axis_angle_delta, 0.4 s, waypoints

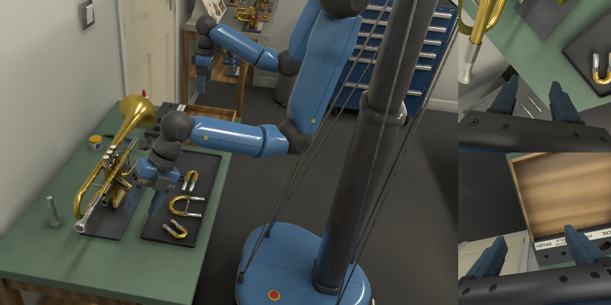R 486 -226 142, 0 0 -100, 0 100 0, 94. L 460 481 139, 29 35 -89, -74 -50 -44, 51. Base. Camera 155 1152 826, 12 -81 -57, -98 -20 7

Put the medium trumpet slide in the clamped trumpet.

right position: 0.0 0.0 0.0
left position: -5.4 -5.0 -5.7; rotation: -0.71 0.34 0.62 25.8
base: 0.0 0.0 0.0
